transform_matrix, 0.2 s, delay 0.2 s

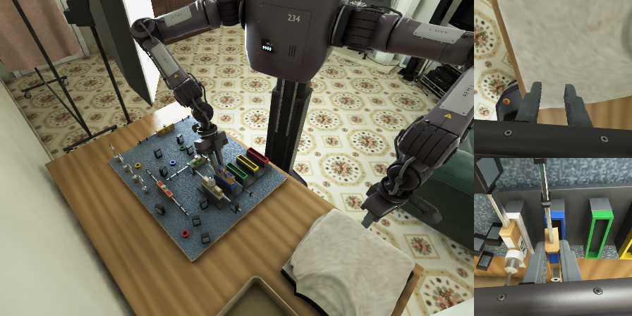R 418 -74 857, 22 40 -89, -95 28 -11, 15. L 427 431 926, 0 0 -100, 85 -53 0, 28. Base. Camera 913 281 1542, -60 -34 -73, -49 87 0
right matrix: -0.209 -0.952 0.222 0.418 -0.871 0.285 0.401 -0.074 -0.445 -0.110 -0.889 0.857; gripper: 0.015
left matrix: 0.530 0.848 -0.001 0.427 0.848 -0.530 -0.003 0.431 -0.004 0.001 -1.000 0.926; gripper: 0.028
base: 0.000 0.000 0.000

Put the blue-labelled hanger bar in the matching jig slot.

right matrix: -0.212 -0.953 0.216 0.417 -0.874 0.284 0.395 -0.074 -0.437 -0.105 -0.893 0.851; gripper: 0.000
left matrix: 0.530 0.848 -0.001 0.427 0.848 -0.530 -0.002 0.431 -0.003 0.000 -1.000 0.926
